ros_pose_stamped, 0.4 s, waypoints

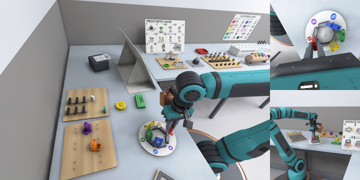R 298 -143 863, 0 0 -100, 98 -18 0, 14. Camera 639 74 1353, -40 -65 -65, -89 44 10
pose: {position: {x: 0.2975, y: -0.1433, z: 0.8626}, orientation: {x: 0.769, y: 0.640, z: 0.000, w: 0.000}}
gripper: {position: 0.0145}

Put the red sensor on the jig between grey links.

pose: {position: {x: 0.2977, y: -0.1440, z: 0.8583}, orientation: {x: 0.769, y: 0.640, z: 0.000, w: 0.000}}
gripper: {position: 0.0005}
